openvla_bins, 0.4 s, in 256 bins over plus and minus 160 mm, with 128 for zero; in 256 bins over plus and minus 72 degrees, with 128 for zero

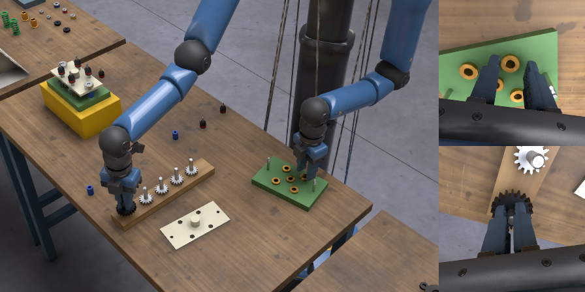R -253 152 1513, 1 73 68, 95 20 -22, 11. L 251 73 1627, 1 73 68, 54 57 -62, 33. Base. Camera 1215, 0 -73 -68

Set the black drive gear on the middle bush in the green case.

171 113 113 128 127 127 1 175 98 119 128 120 121 82 128 128 128
